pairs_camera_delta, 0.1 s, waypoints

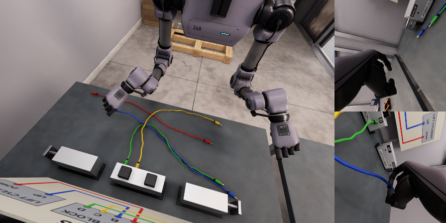R -285 -8 730, -71 39 59, -25 65 -72, 2, tips 14 34 108, 22 57 110, 5 45 63, -12 43 56, -28 40 50. L 456 166 601, 46 74 48, 31 -65 70, 11, tips 16 -28 109, 23 -65 109, 5 -43 74, -11 -40 66, -27 -38 60. Base. Camera 700, 9 -60 -79

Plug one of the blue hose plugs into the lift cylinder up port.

R: position x=+0 y=+41 z=-28 rotation rx=+0.8 ry=-12.2 rz=-17.5 grip=-2 thumb thumb_x=+4 thumb_y=+16 thumb_z=-7 index index_x=-1 index_y=-15 index_z=-10 middle middle_x=+0 middle_y=+0 middle_z=+0 ring ring_x=+0 ring_y=+0 ring_z=+0 little little_x=+0 little_y=+0 little_z=+0 | L: position x=+0 y=+0 z=+0 rotation rx=+0.2 ry=+0.1 rz=+0.1 index index_x=+0 index_y=+0 index_z=+0 middle middle_x=+0 middle_y=+0 middle_z=+0 ring ring_x=+0 ring_y=+0 ring_z=+0 little little_x=+0 little_y=+0 little_z=+0 | base forward=+0 left=+0 turn_left=+0.0
